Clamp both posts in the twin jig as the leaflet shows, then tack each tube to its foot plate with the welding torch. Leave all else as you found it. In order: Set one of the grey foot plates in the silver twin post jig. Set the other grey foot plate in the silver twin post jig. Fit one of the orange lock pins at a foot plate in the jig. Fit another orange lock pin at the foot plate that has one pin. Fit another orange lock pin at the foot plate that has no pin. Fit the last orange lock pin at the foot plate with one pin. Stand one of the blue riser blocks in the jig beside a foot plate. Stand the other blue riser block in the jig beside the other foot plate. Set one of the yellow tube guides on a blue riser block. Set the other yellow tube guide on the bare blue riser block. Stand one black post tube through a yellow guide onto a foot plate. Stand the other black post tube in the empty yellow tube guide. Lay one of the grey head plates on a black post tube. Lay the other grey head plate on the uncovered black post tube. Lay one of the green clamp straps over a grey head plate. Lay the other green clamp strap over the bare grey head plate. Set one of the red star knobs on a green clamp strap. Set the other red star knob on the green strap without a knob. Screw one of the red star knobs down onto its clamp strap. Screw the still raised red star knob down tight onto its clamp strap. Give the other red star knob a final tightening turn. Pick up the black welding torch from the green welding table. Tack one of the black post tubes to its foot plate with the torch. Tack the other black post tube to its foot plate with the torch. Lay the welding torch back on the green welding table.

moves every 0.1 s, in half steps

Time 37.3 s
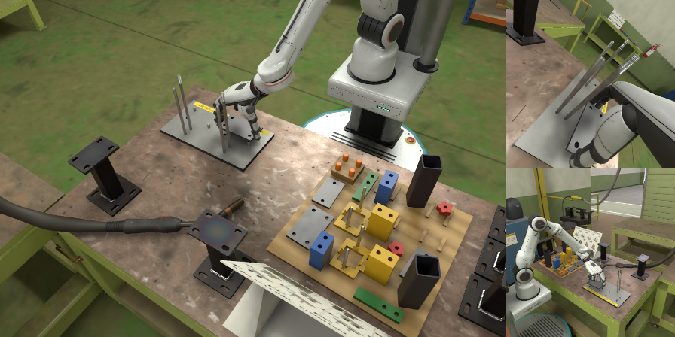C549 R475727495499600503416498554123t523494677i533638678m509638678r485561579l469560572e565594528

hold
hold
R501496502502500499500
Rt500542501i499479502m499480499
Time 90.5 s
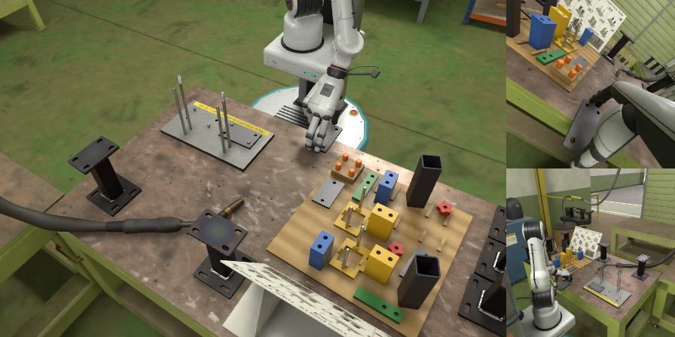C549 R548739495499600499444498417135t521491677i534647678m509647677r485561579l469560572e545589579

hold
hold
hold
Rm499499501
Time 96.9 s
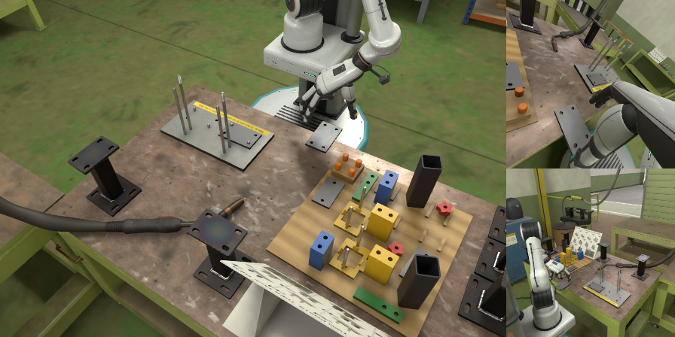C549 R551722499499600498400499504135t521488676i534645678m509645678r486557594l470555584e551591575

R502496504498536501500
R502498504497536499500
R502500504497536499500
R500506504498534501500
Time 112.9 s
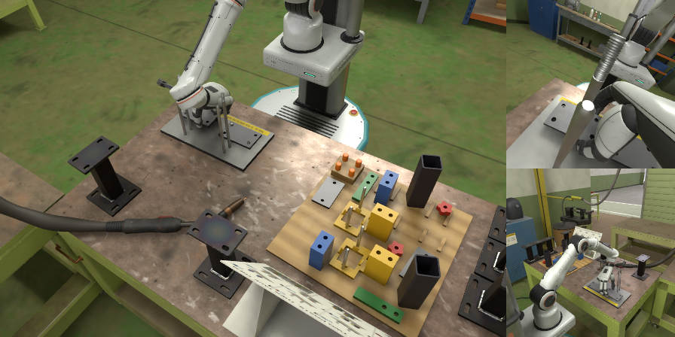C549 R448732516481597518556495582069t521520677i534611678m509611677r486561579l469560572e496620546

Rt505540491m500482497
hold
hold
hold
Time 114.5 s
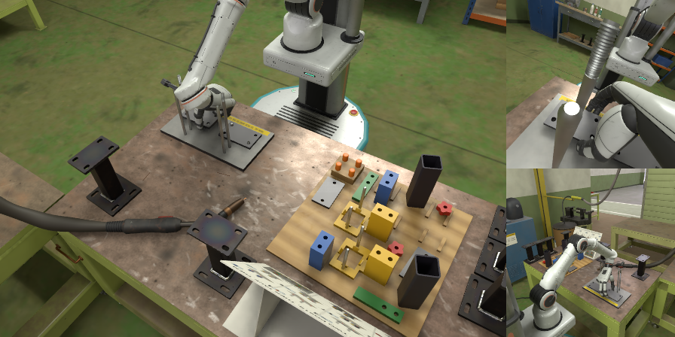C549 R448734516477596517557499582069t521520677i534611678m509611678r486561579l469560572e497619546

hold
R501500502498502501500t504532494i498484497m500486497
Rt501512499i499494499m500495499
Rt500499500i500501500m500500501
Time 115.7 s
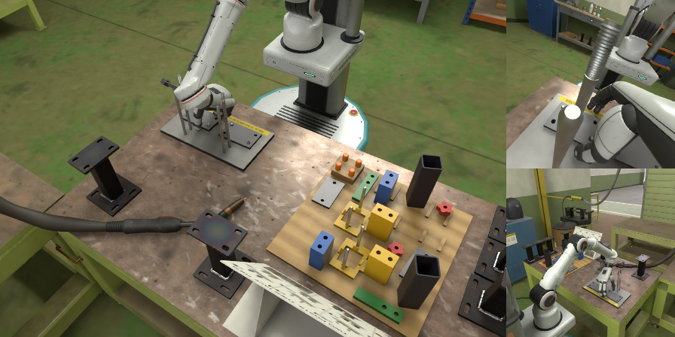C549 R448734516477596517557499582090t521511677i534621678m509623678r486557585l469557576e497619546

Rr500500503l501500504
Rm500503500r500500503l501500502
Rm500501500l501500502
Rt500501500m500499501r500500503l500500502
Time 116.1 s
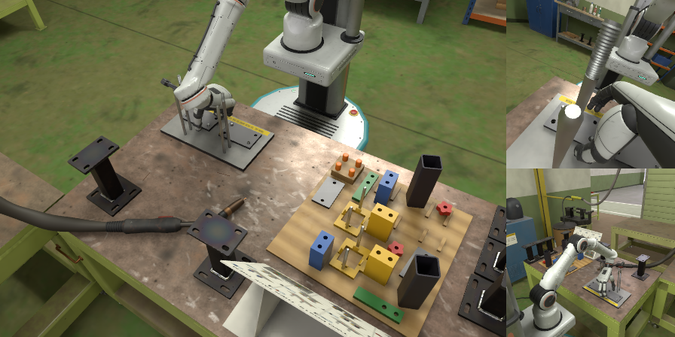C549 R448734516477596517557499582092t521511677i534621678m509628678r486557591l470557582e497619546

Rm500498501r500500503l500499502
Rm500497501r500500502
Rm500497500l501499501
R498492501m500496500
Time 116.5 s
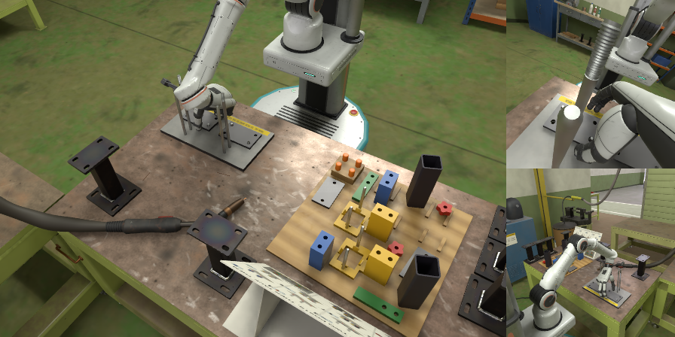C549 R448734516478596517557499582091t521512677i534621678m509627678r486557594l469556584e497619546

R498478501m500496500
R500468500m500497500
R501468502m500497500
R501478502
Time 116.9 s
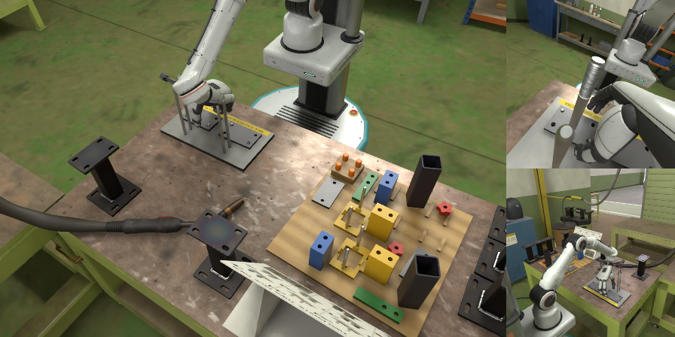C549 R448729516477596517557499582089t521512677i534621678m509622678r486557594l470555584e498617548

hold
R500496500
hold
hold
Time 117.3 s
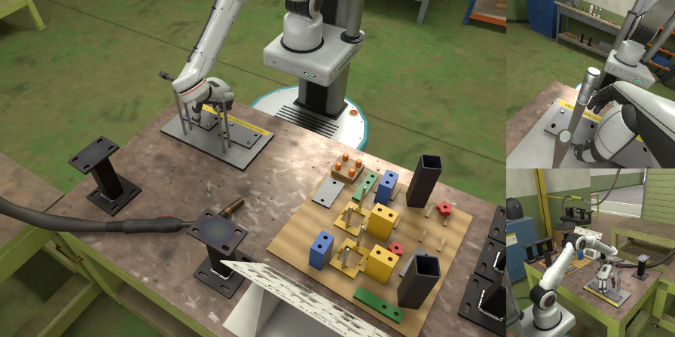C549 R448727516477596517557499582088t521512677i534621678m509621678r486557594l470555584e498616548

Rt500499500i500501500m500499499
Rt500493501i497508501m499483494
Rt500484501i493518501m498458474
Rt500477499i492521499m499449448
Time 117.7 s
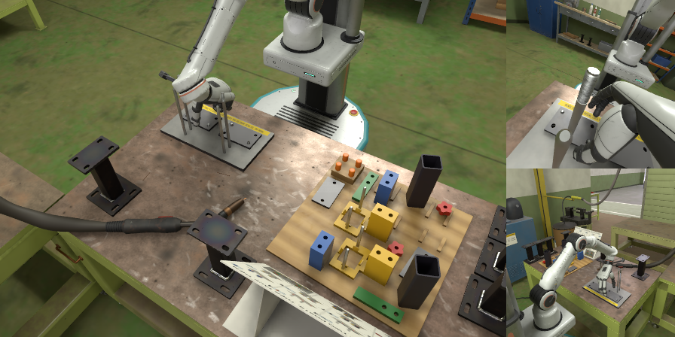C549 R448728516477596517557499582090t521504678i530632679m508599669r486557594l470555584e498616548

Rt500480498i491517497m501463445
Rm502484462
hold
Rm500498491
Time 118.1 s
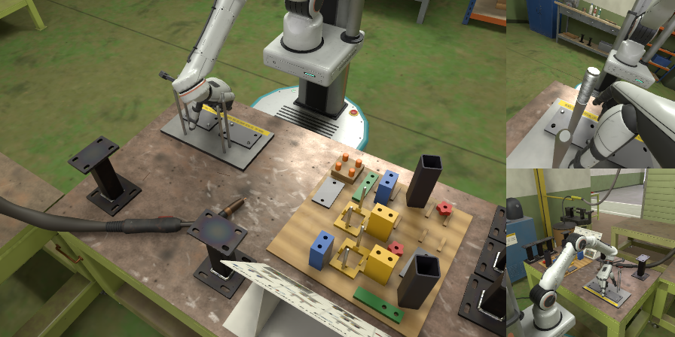C549 R448727516477596517557499582098t521485675i522647677m509562612r486557594l470555584e498616548

Rm500500494
hold
Rm500500498
hold
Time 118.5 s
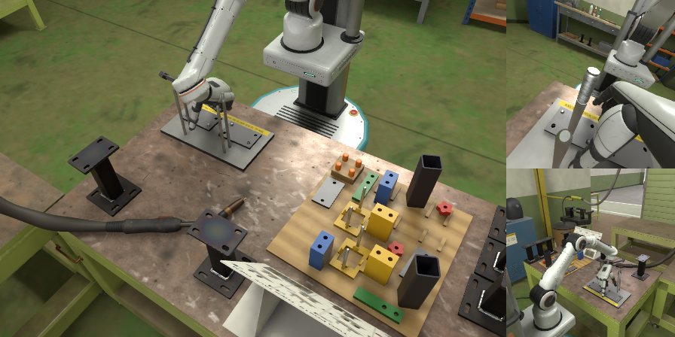C549 R448728516477596517557499582098t521484675i521646677m509562606r486557594l470555584e498616548

hold
hold
hold
hold
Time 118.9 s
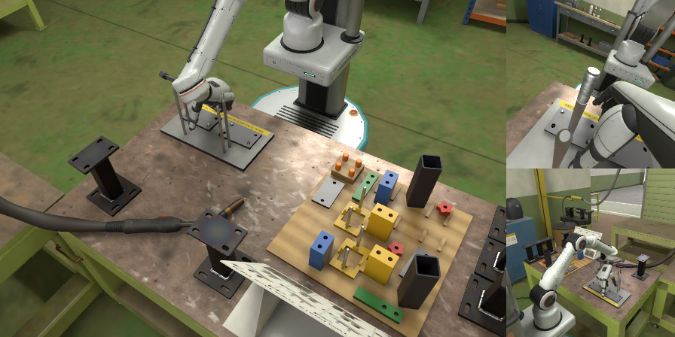C549 R448728516477596517557499582098t521484675i521646677m509562605r486557594l470555584e498616548

hold
hold
hold
hold
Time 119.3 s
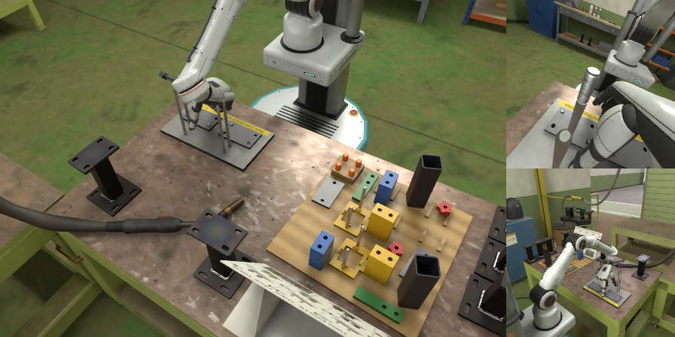C549 R448727516477596517557499582098t521484675i521646677m509562605r486557594l470555584e498616548

hold
hold
hold
hold
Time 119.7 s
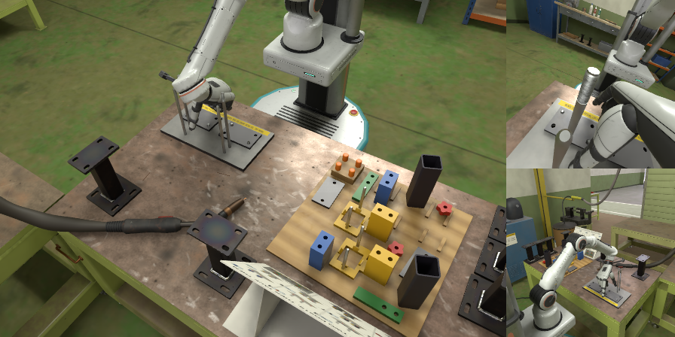C549 R448728516477596517557499582098t521484675i521646677m509562605r486557594l470555584e498616548

hold
hold
hold
hold
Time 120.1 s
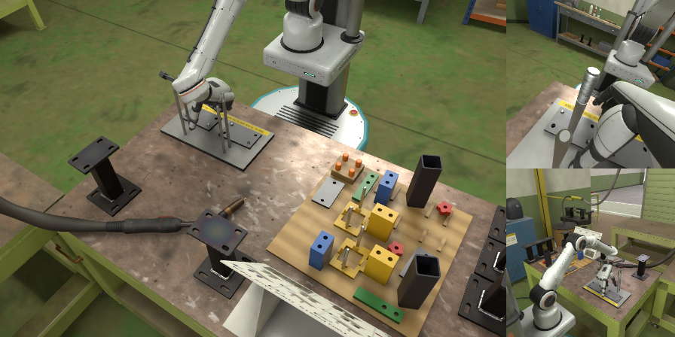C549 R448728516477596517557499582098t521484675i521646677m509562605r486557594l470555584e498616548

hold
R504492507499494498500t500511501i500494501
R508486512496486495500t500516501i500488501
R512478514493480495500t500516501i500489500
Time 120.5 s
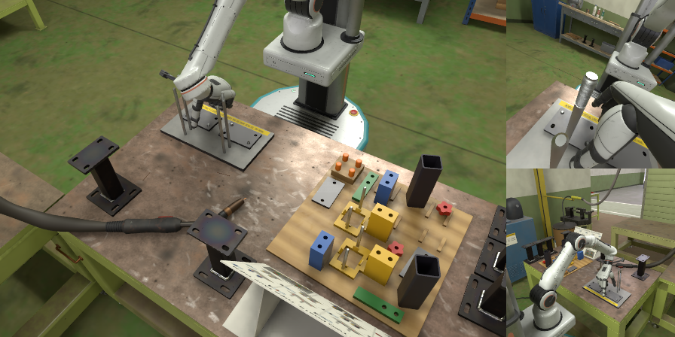C549 R449726517478597514553500585084t521494676i521638679m509562605r486557594l470555584e500614550

R517472516492476493500t500513500i500493499
R523468515494470492500t500513500i500493499
R528466511496466493500t500514500i500488500
R539472498500464496500t500513500i500488500
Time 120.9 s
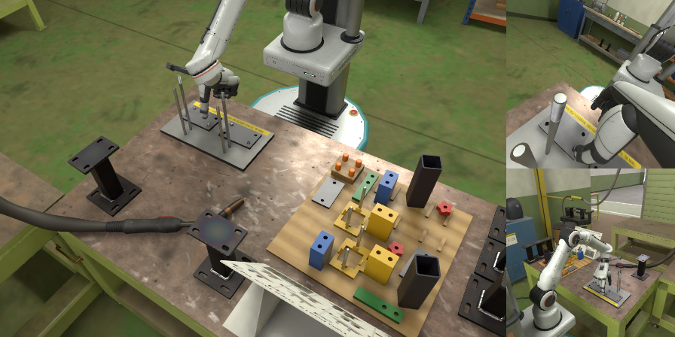C549 R453720520481598505533502594061t521512676i522626678m509562605r486557594l470555584e507605557

R553478485502464499500t500511500i500488500
R565484473504466498500t500510500i500488500
R570486466504466498500t500509500i500488500
R575490461503464496500t500508500i500488500
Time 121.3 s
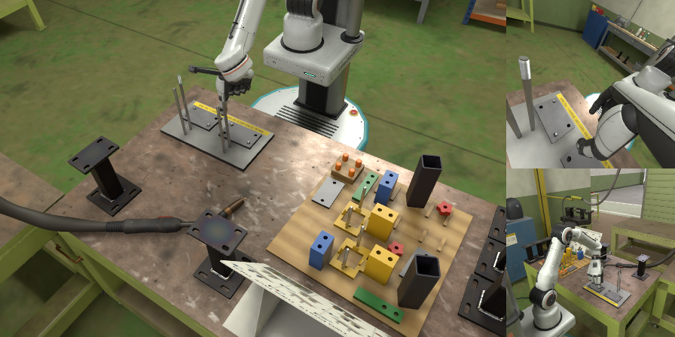C549 R467717514482598501506500600039t521525676i522610678m509562605r486557594l470555584e517600559

R578492459500464496500t500508500i500488500
R580492459500466496500t500509500i500488500
R580492459502466495500t500509500i500489500
R579492457501464493500t500508500i500495500
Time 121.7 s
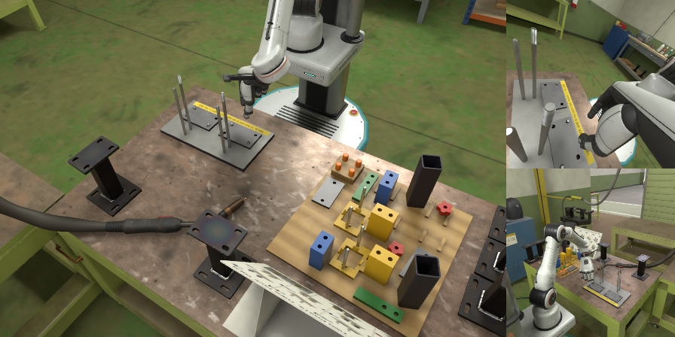C549 R484715505484599498479499598022t521536677i522596678m509561605r486557594l470555584e526598559

R577492458501464493500t500503500i500496500
R579492457501464493500t500503500i499498500
R581494456502466495500t500504499i500492498m500500499r500500499
R579494457502466495500t500501500i500499500m500501500r499500500
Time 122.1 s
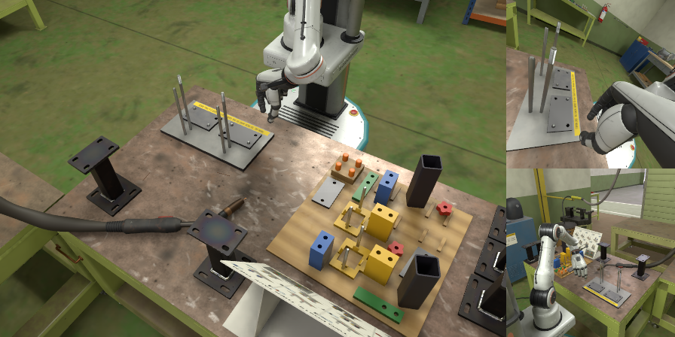C549 R502714495489599496454498589014t522541676i522591678m509561605r486557594l470555584e534598558

R578494455504464494500i500501500
R580496454504464494500m500500501
R580498454505464496500
R580500454503464496500r501500500
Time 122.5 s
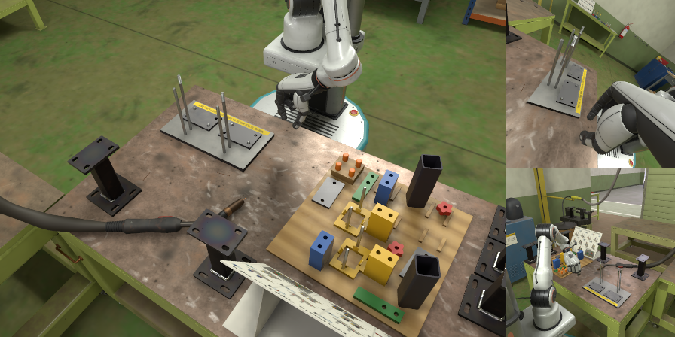C549 R518713487493600498434497575015t521540677i522592678m509562605r485557594l470555584e542600555

R579500452502466495500
R581502451499464494500
R581502451499464494500
R580502454499464494500
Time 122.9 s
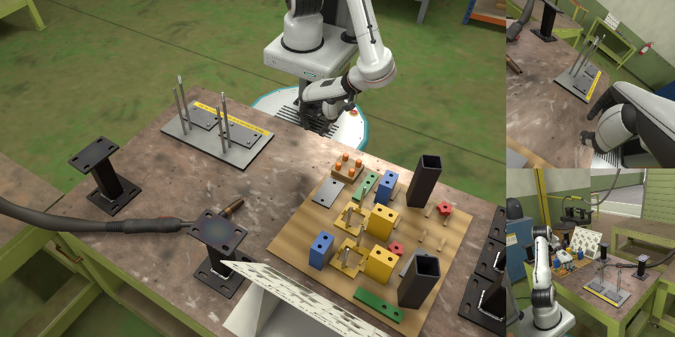C549 R538714475496600499415497552015t521540677i522592678m509562606r486557594l470555584e550603552

R579500452500464496500
R581500451500464496500
R581502451500464496500
R576504456500466496500
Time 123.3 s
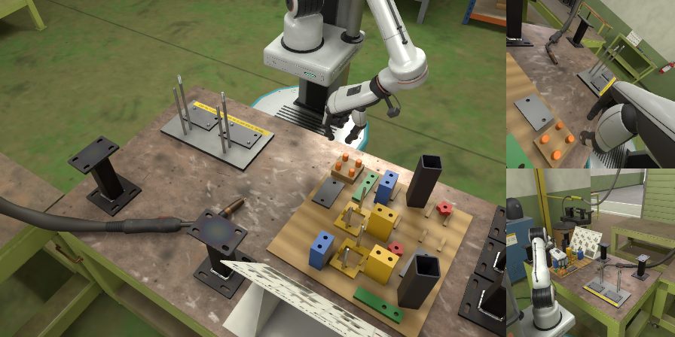C549 R556714465499600500404499527015t521540677i522592678m509562606r486557594l470555584e558608548

R569506459498470496500
R555506466498476496500
R540508476499482498500
R520514486499488498500
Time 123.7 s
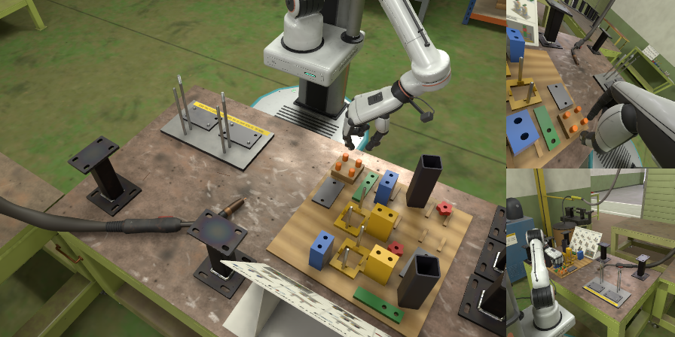C549 R569716458499600501400499509015t521540677i522592678m509562606r486557594l470555584e564613546

R505518496
R498512501
hold
hold
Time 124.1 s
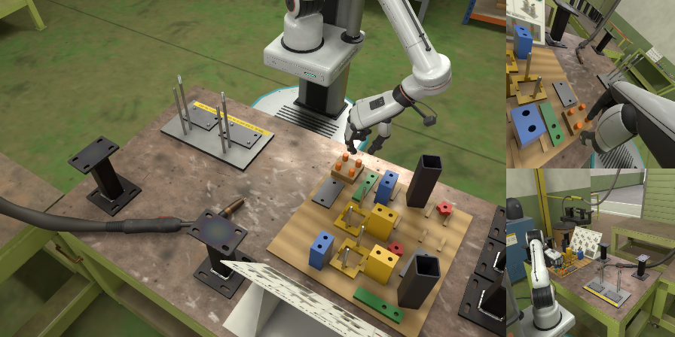C549 R570719457500600501400500507015t521540677i522592678m509562606r486557594l470555584e564614545

hold
hold
hold
hold
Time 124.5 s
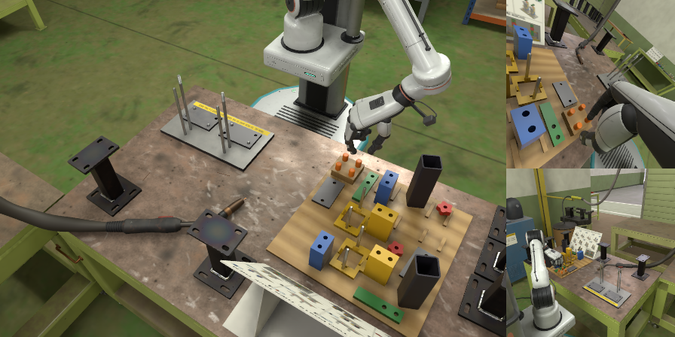C549 R570719457500600501400500507015t521540677i522592678m509562606r486557594l470555584e564613545

R496498502
hold
hold
hold
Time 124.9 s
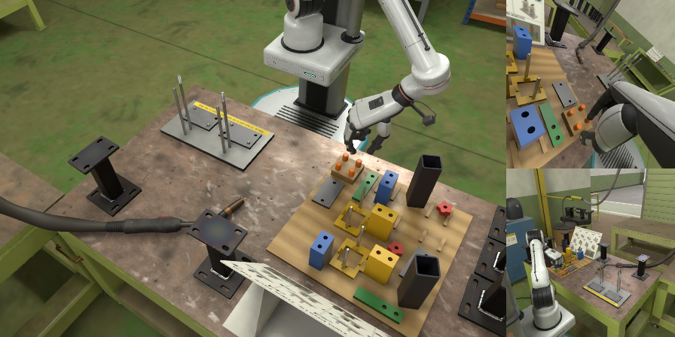C549 R570719457500600501400500507015t521540677i522592678m509562606r486557594l470555584e564613545

hold
hold
hold
hold
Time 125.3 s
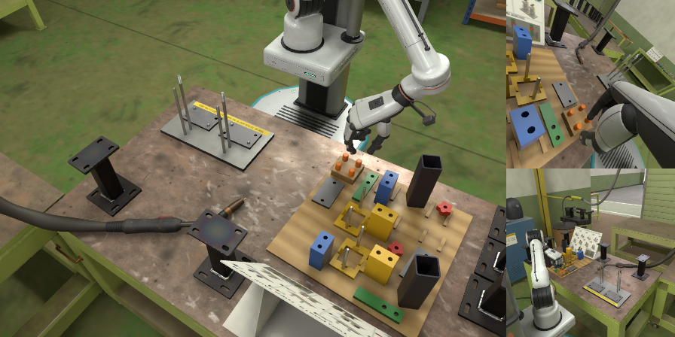C549 R570719457500600501400500507015t521540677i522592678m509562606r486557594l470555584e564613545

hold
hold
hold
hold
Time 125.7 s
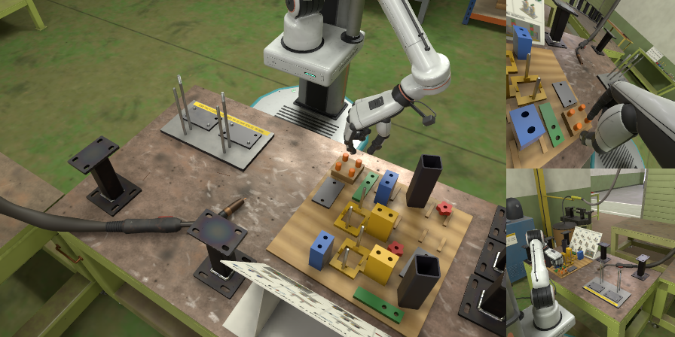C549 R570719457500600501400500507015t521540677i522592678m509562606r486557594l470555584e564613545

hold
hold
hold
hold
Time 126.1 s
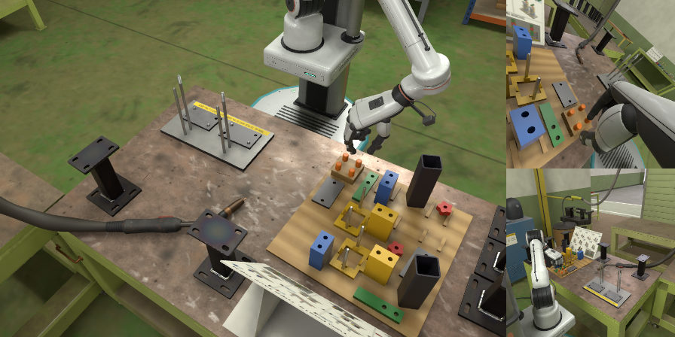C549 R570719457500600501400500507015t521540677i522592678m509562606r486557594l470555584e564613545

hold
hold
hold
hold
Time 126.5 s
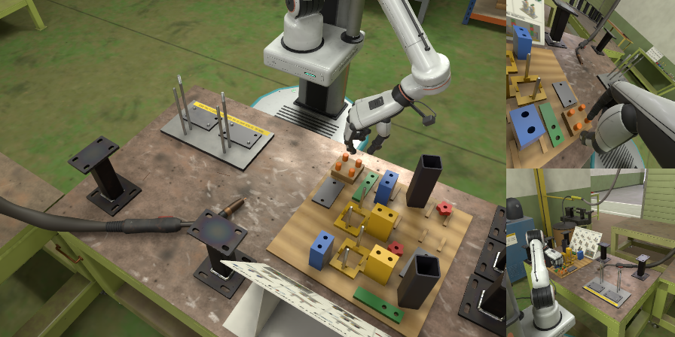C549 R570719457500600501400500507015t521540677i522592678m509562606r486557594l470555584e564613545

hold
hold
hold
hold
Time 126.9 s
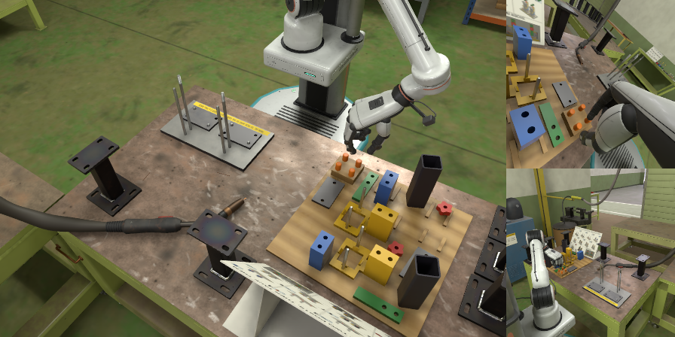C549 R570719457500600501400500507015t521540677i522592678m509562606r486557594l470555584e564613545

hold
hold
hold
hold
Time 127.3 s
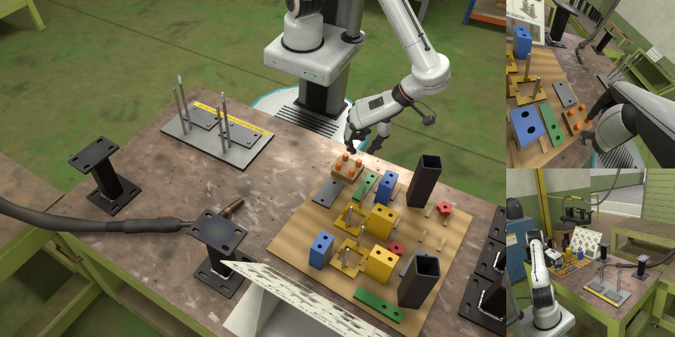C549 R570719457500600501400500507015t521540677i522592678m509562606r486557594l470555584e564613545

hold
hold
hold
hold
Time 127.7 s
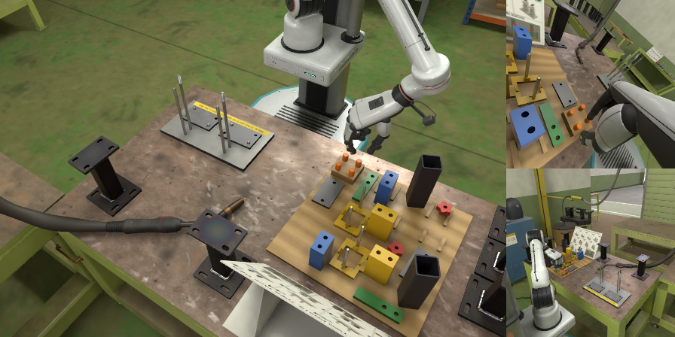C549 R570719457500600501400500507015t521540677i522592678m509562606r486557594l470555584e564613545

hold
hold
R496512497
R492528493497500499500
